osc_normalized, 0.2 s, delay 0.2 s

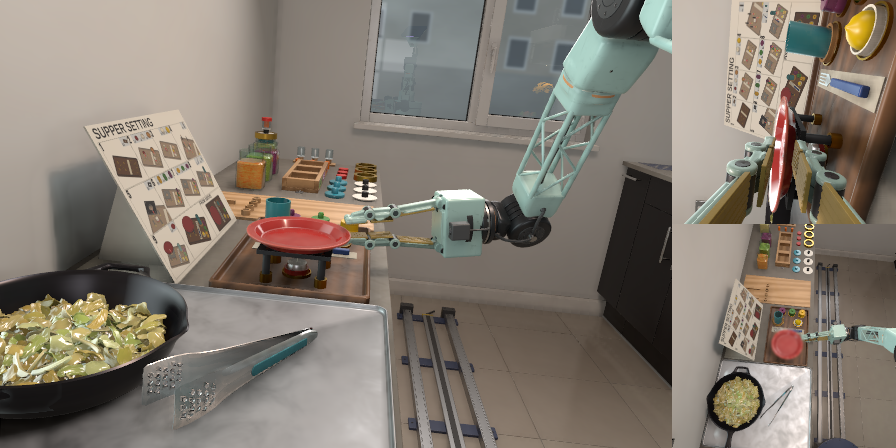R 427 -832 97, 98 18 -11, -11 -1 -99, 24. Base. Camera 432 129 385, 4 -96 -28, -99 -6 9

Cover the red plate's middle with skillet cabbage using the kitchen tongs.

[-0.009, 0.011, 0.153, 0.083, 0.083, 0.011, 0.73, 0.000, 0.000, 0.000]
